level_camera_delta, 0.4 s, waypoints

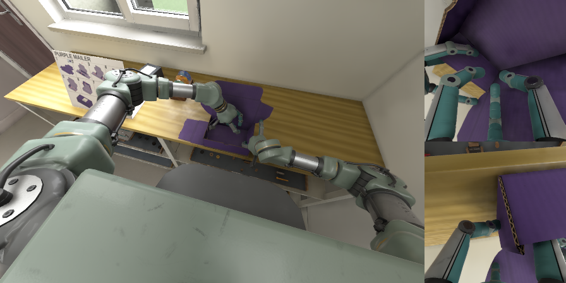R 206 618 361, 5 79 61, -68 -42 60, 83, tips 0 4 138, 27 22 151, -94 55 129. L 122 569 424, 55 83 -4, -76 52 39, 25, tips 0 16 147, 24 -14 147, -14 -8 147. Base. Head 15 59. Camera 658, 0 86 51, 100 0 0

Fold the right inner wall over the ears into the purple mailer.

R500500500500500499499t500508494i494491498m499500499 L523564493499499497491t500500499i490506499m500500499 B500500500 E499500
